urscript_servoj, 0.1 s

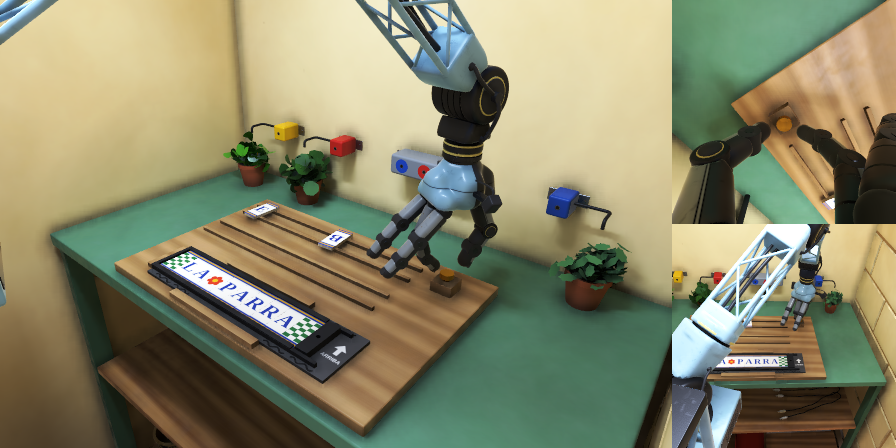R joints 32 51 25 86 -26 48 -160, 792 -207 906, 0 0 -100, -95 31 0, 35, tips 0 -30 176, 30 123 158, 0 28 178, -30 125 156. Torso joints 541. Camera 231 -704 1330, 49 75 -45, 84 -55 1
servoj([0.5507, 0.8970, 0.4287, 1.5048, -0.4574, 0.8396, -2.7846])
rq_move(197)
set_thumb([0.000, -0.030, 0.176])
set_index([0.030, 0.123, 0.158])
set_middle([0.000, 0.028, 0.178])
set_ring([-0.030, 0.125, 0.156])
set_torso([0.541])

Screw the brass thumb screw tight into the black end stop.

servoj([0.5488, 0.9018, 0.4254, 1.5079, -0.4591, 0.8306, -2.7790])
set_index([0.030, 0.125, 0.156])
